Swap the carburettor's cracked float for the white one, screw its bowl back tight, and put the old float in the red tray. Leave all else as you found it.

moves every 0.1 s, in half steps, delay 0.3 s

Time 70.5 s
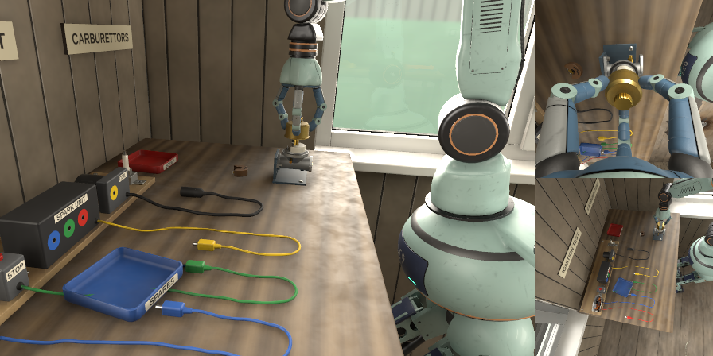C521 R519552465500600500578500437048t500468646i528516646m472516646e588448432

R500508500
hold
hold
hold
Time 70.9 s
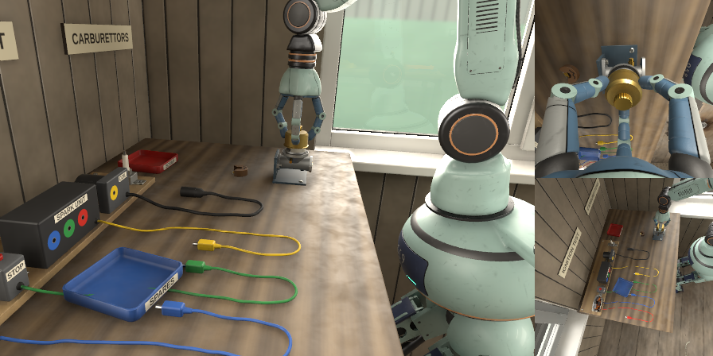C521 R519557465500600500578500437048t500468646i528516646m472516646e586448433

hold
R500502500
R500506500
R502506500
R502504500
R500502500
hold
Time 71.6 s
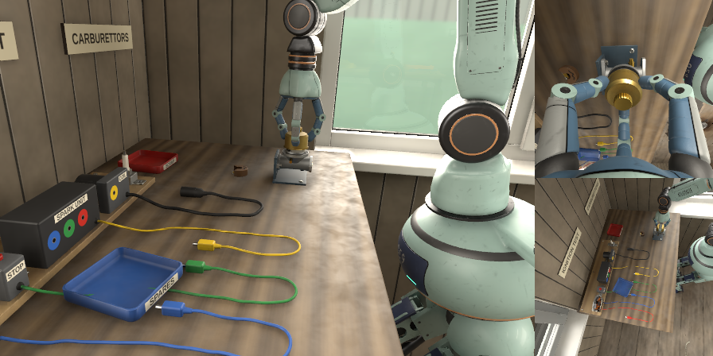C521 R519558465500600500578500437048t500468646i528516646m472516646e585448434

R500502500
Rm514490494
hold
hold
